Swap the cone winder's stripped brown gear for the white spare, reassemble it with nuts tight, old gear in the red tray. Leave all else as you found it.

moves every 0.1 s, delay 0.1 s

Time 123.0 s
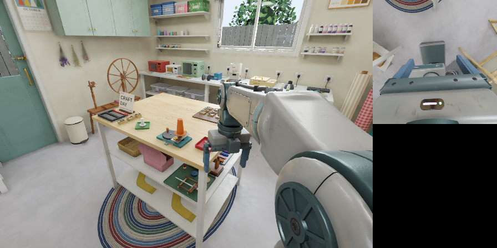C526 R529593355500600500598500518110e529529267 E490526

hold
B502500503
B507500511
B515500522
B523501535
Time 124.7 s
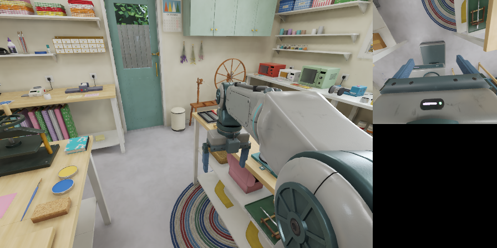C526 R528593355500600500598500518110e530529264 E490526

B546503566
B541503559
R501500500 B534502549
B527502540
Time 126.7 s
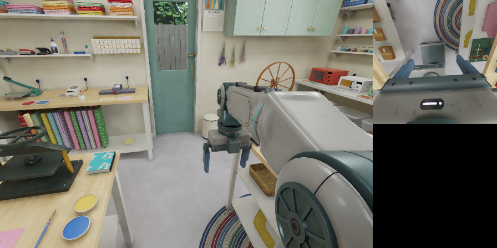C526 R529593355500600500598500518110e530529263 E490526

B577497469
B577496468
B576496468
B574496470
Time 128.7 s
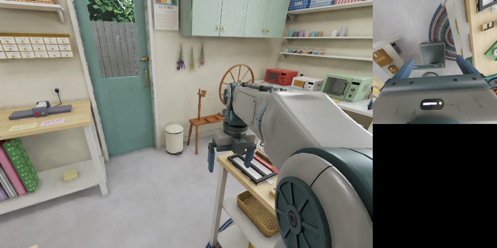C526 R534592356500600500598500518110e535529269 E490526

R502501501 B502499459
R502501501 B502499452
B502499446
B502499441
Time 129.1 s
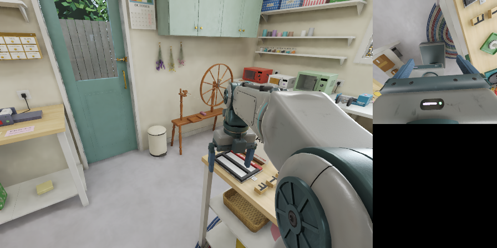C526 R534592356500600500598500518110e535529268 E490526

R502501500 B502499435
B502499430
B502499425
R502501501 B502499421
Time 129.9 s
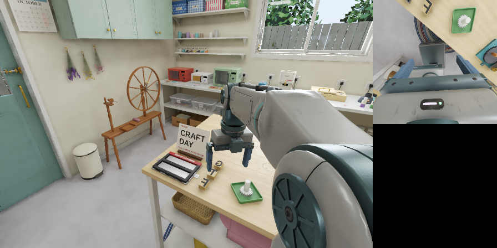C526 R530593358499600500598501518110e526529272 E489526

B503498413
B502498413
B502498414
B503498417
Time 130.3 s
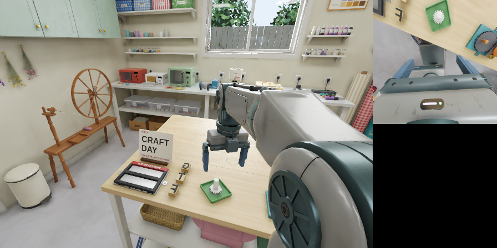C526 R528593358500600500598500518110e528529273 E490526

B502498417
B501498419
B500497423
B500497426
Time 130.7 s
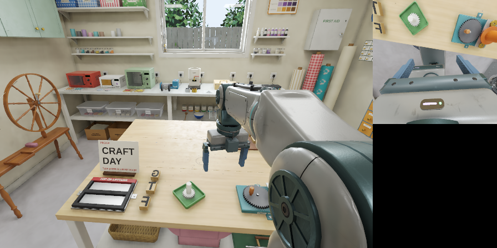C526 R529593358500600500598500518110e528529274 E490526

B500497431
B500497436
B501497441
B502497446
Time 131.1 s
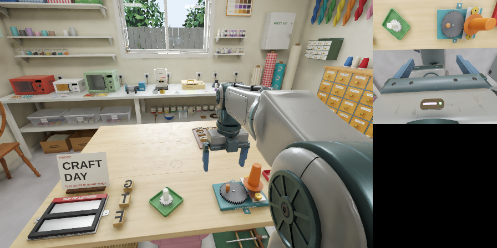C526 R529593358500600500598500518110e528529274 E490526

B501496457
B500496467
R499501501 B499496475
B499496480
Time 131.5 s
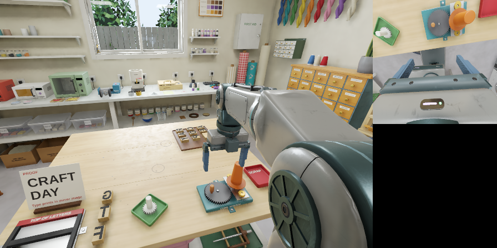C526 R529593358500600500598500518110e528529274 E490526

B499496488
R499501501
hold
R499501501
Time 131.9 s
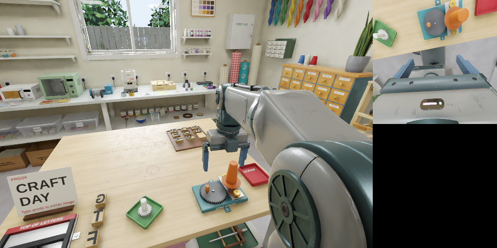C526 R528593358500600500598500518110e528529274 E490526

hold
hold
hold
B500500500 E498504
E486524
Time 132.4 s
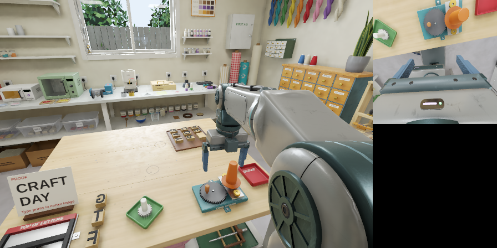C526 R528593358500600500598500518110e529529274 E490526

E470552
E456575
E454579
E465560
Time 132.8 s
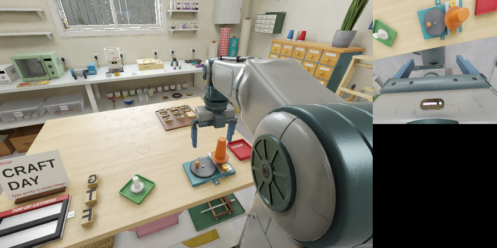C535 R516589361500600500596500527110e524526277 E484535

hold
hold
hold
hold
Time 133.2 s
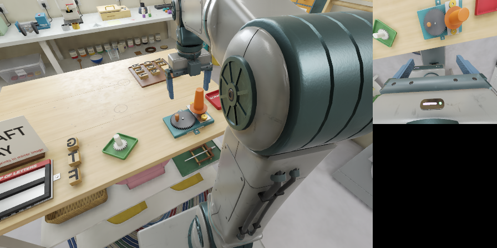C547 R500585364500600500592500538110e518521282 E478547

hold
hold
R502496508500499500462
R506492517500498500500
R511493530500497500500
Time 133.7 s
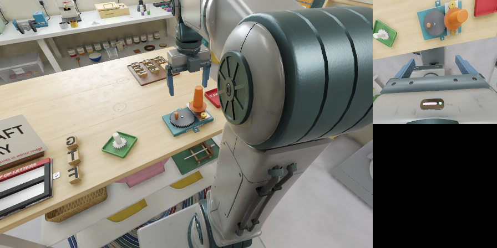C547 R500583366500600500592500539089e518521283 E477547

R514498538500497500500
R516500543500497500500
R517502543500497499500
R516504541500497499500
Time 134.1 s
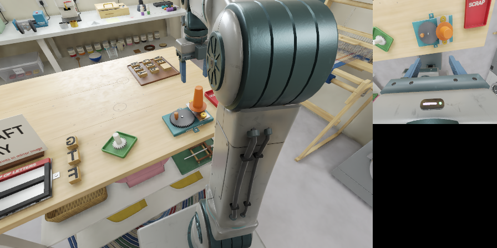C547 R506581381500600500590500543072e516522295 E477547

R514506538500497500500
R510509527500497500500
R505510516500497500500
R501507507
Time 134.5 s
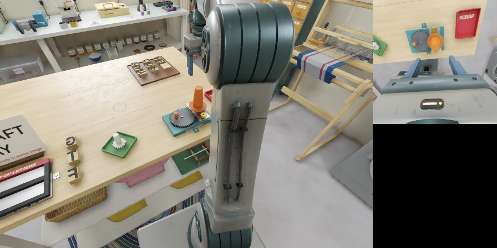C547 R511584393500600499588500547072e515526308 E477547

R500504503
hold
R500501501
hold
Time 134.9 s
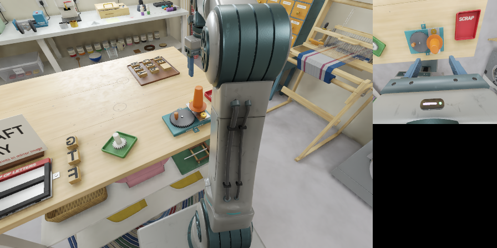C547 R512585394500600500588500548072e516526310 E477547

hold
R499502502
R499502503
hold
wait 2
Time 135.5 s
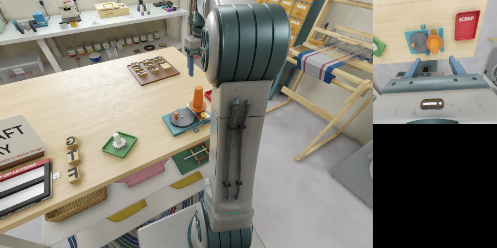C547 R512585395500600500588500548072e516526310 E477547

R498509503500500500484
R497517504
R497525503
R499529502
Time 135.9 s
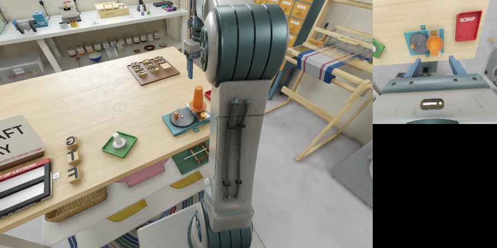C547 R511589395500600500588500548072e515527311 E477547

R499532501
R500534502
R499534501
R500533501
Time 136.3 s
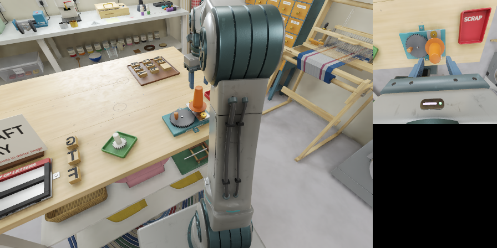C547 R511602396500600500588500548056e515527312 E477547

R500530501
R500526502
R500519501
R499513501
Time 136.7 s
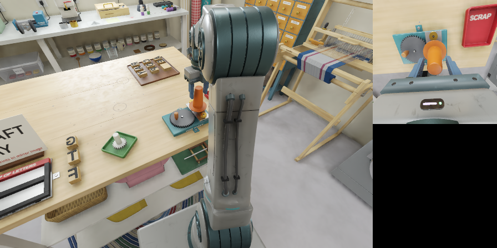C547 R511612395500600500588500548056e515528315 E477547

hold
hold
hold
R500501501500500500460
R500501502500500500460
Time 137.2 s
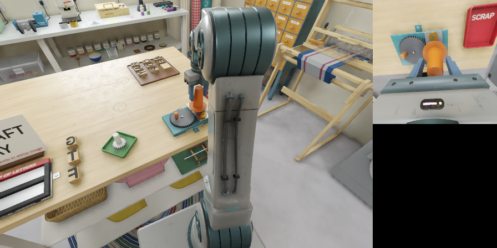C547 R511615395500600500588500548056e515529316 E477547

R500501502500500500460
R500501501500500500490
R500502501500500500490
R500502501500500500490
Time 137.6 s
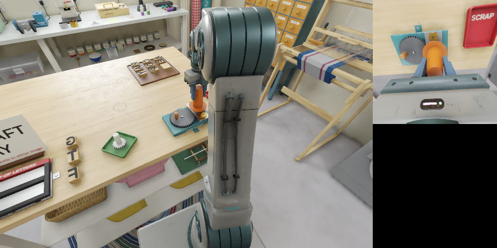C547 R511615395500600500588500548039e515529316 E477547

hold
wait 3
R499494501
R499485502
R498474502
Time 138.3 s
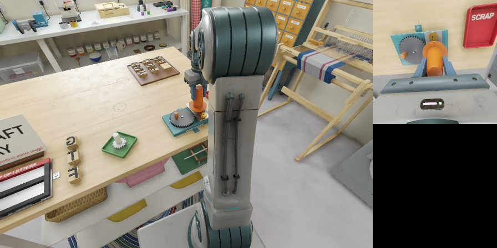C547 R511615395500600500588500548039e515528315 E477547

R495470502
R479475505
R462486509
R450498511
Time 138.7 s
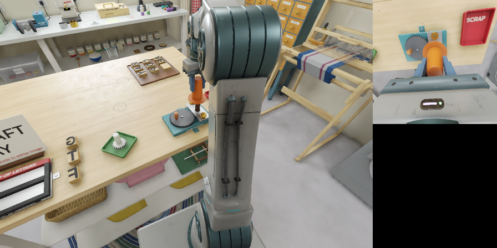C547 R508604396500600500588500548039e514528314 E477547

R448504511
R448507511
R449510511
R451515511
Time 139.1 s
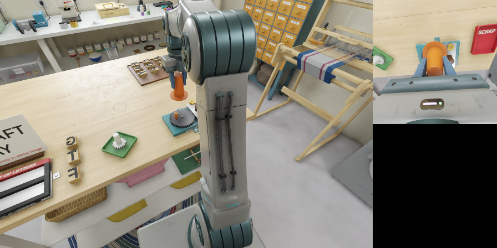C547 R487604400500600500588500548039e508531319 E477547

R455519510
R460524509
R466527508
R473531506
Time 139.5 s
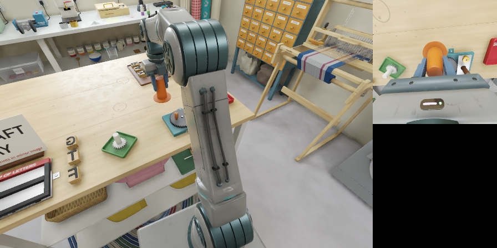C547 R469610403500600500588500548039e500536327 E477547

R480533505
R487533504
R492530503
R496524502
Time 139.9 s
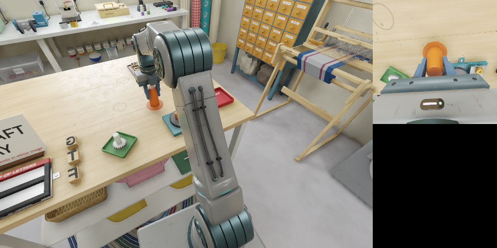C547 R460623405500600500588500548039e495541332 E477547

R498517501
R499512502
R500509501
hold
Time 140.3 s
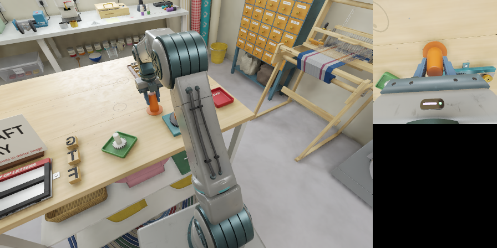C547 R459631405500600500588500548039e494543334 E477547

R500504501
hold
hold
R499502502
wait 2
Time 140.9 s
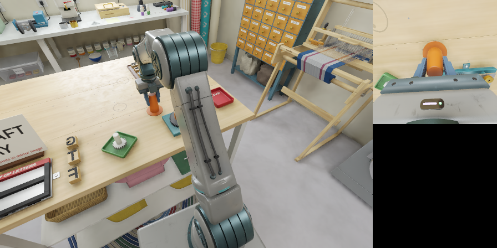C547 R459631405500600500588500548039e494543334 E477547

R500502501
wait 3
R499502502
hold
R499502502500500500517
hold
hold
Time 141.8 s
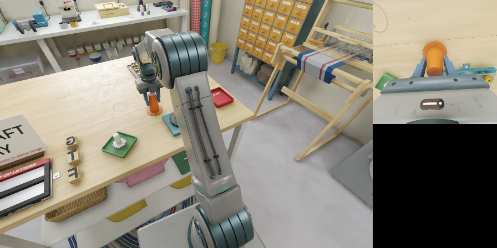C547 R459631406500600500588500548056e494543334 E477547

hold
R500497501
R500491501
R500482501500509500500
R499475501500525500500
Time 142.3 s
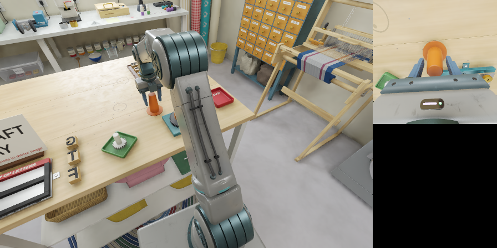C547 R459629405500600500588500548056e494542334 E477547

R499470501500540500500
R501469501499550500500
R510473502499554500500
R524481503500556500500
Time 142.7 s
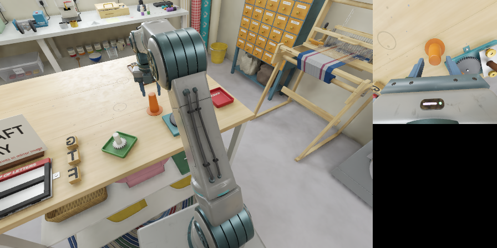C547 R460617405500600500600500501056e493540330 E477547

R537489502500556500480
R544495502500556500500
R546500503500556500500
R546504503500556500500
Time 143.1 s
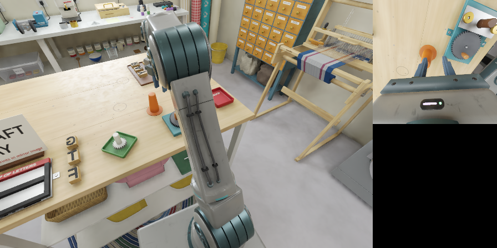C547 R473611406500600500571500430036e495537326 E477547

R545508502500556500500
R544511502499556500500
R540515502500556499500
R536521503500556499500
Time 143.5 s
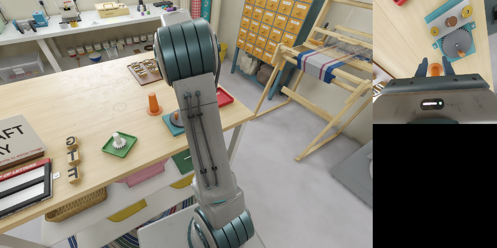C547 R489613406499600500509500400036e498535324 E477547

R527525502500556500500
R519527502500555500500
R511525502500547499500
R505520501500533499500
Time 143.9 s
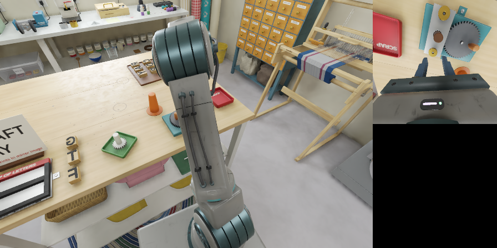C547 R503623406499600500428499430036e496537326 E477547

R502513501500519500500
hold
hold
hold
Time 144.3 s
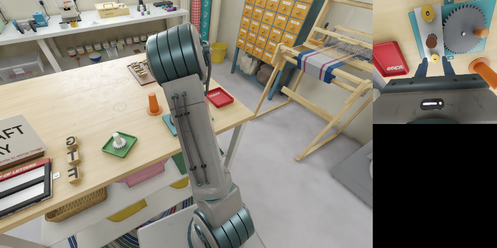C547 R505628406500600500410500457036e493539328 E477547

hold
R499506501
R499511501
R499513501
R500511501
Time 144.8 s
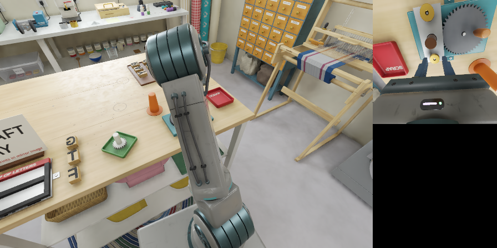C547 R505630406500600500410500457036e493539329 E477547

R500507502
hold
hold
R500501501500500500464
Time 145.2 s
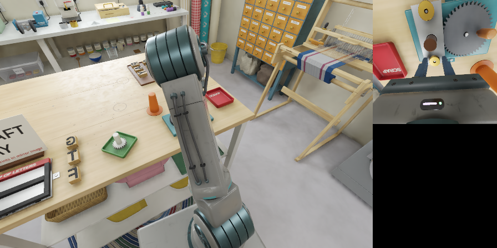C547 R505632406500600500410500457036e493540329 E477547

hold
hold
hold
R499502501500496500500
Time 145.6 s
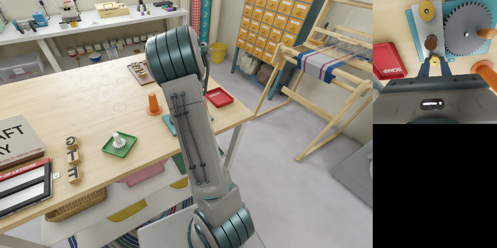C547 R505632406500600500410500457026e493540329 E477547

R499502501500477500500
R499502501500456500500
R499502501500443500500
R500502501500441500500
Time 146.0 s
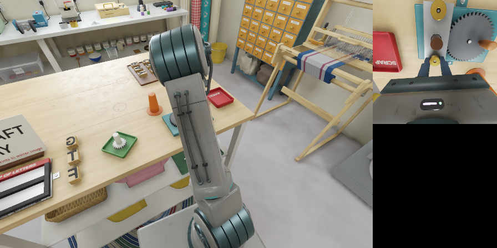C547 R505632406500600500427500432026e495539329 E477547

R500502501500441500500
R500502501500441500500
R500502501500441500500
R500502502500441500500
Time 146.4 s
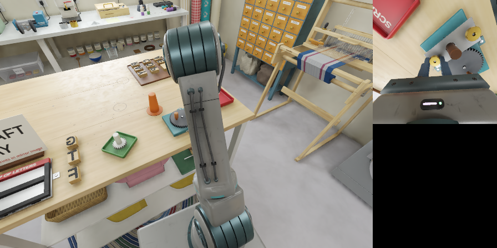C547 R505632406500600500502500400026e501538330 E477547

R499502502500440500500
R499502502500440500500
R499502502500441500500
R499502502500441500500
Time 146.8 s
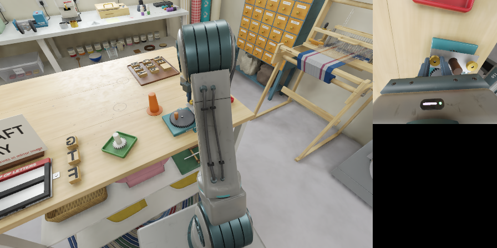C547 R505632406500600500568500427026e507537330 E477547

R499502502500441500500
R499502502500441500500
R499502502500441500500
R499502502500440500500
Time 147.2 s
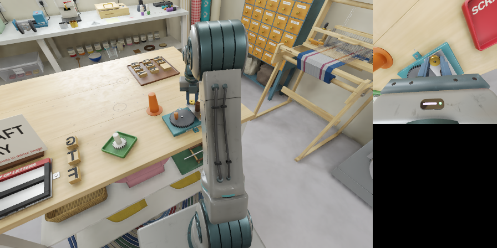C547 R505632406500600500599500512026e512537330 E477547

R499502502500440500500
R499502502500441500500
R498502502500441500500
R498502502500441500500
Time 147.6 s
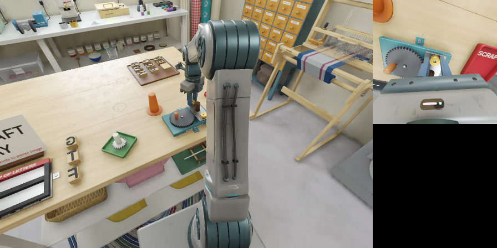C547 R505632406500600500558500582026e517537331 E477547

R498502502500441500500
R498502502500441500500
R498502502500440500500
R498502501500440500500
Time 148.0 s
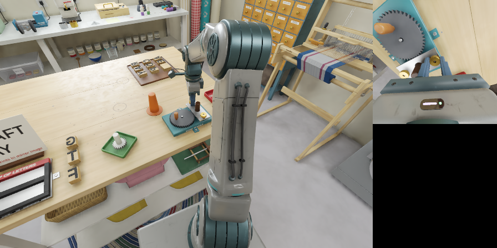C547 R505632406500600500489500599026e522537332 E477547

R498502501500441500500
R498502501499445500500
R498502501499464500500
R498502501499485500500
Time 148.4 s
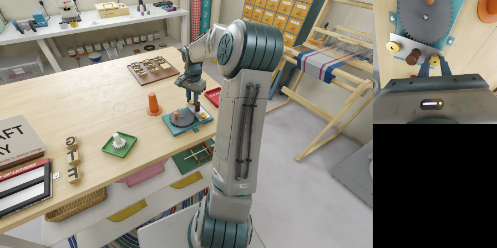C547 R505632406500600500414500551026e527538333 E477547

hold
hold
R499502501500500500500
hold
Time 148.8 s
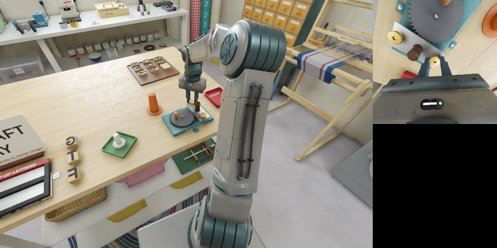C547 R505632406500600500408500539026e528538333 E477547

hold
hold
R499502501500500500500
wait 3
R499502501500501500510
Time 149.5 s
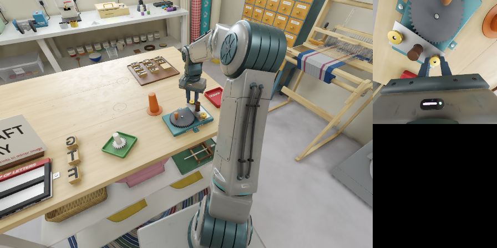C547 R505632406500600500407500538026e528538333 E477547

R499502501500502500509
R499502501500507500500
R499502501500526500500
R499502501500546500500
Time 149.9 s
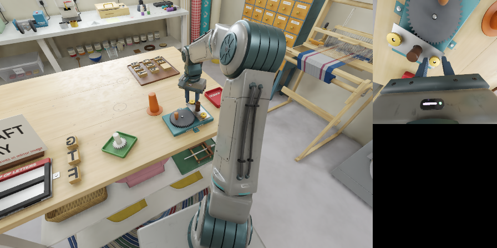C547 R505632406500600500410500544035e528538333 E477547

R499501501500557500500
R500501501500559500500
R500501502500559500500
R499501502500559500500
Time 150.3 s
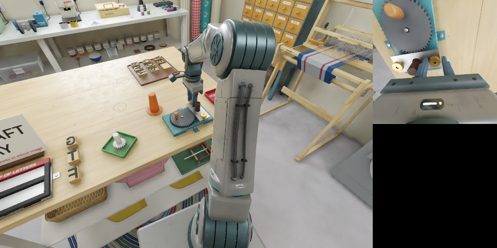C547 R505632406500600500458500591035e523537332 E477547

R500501502500558500500
R500501501500558500500
R500502501500559500500
R499502501500559500500
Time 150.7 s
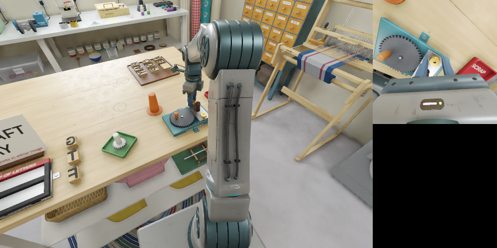C547 R505632406500600500548500588035e518537331 E477547

R499501501500559500500
R500501501500559500500
R500501501500559500500
R500502502500558500500
